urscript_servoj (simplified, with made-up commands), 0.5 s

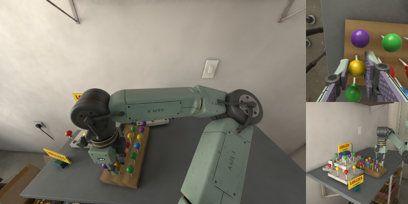R joints 20 112 -56 138 -50 94 17, 352 221 95, 0 0 -100, 94 33 0, 23. Torso joints 581. Base. Camera 238 35 472, 77 33 -54, 39 -92 0
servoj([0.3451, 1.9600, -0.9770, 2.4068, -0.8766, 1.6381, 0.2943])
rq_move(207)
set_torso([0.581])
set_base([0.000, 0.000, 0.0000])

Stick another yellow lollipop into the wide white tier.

servoj([0.3556, 2.0243, -0.8255, 2.1695, -0.7529, 1.8311, 0.1955])
rq_move(217)
